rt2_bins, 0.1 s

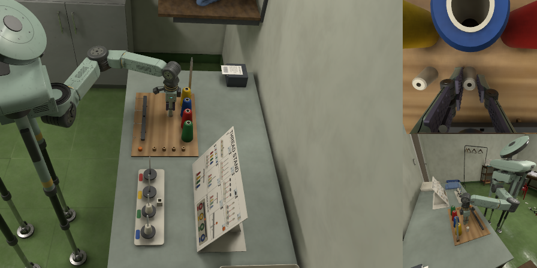R 736 36 848, 0 0 -100, -35 -94 0, 23. Base. Camera 230 -1210 2187, 33 58 -74, 91 -41 8

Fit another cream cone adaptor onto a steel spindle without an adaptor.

0 128 128 132 128 128 128 223 128 128 128
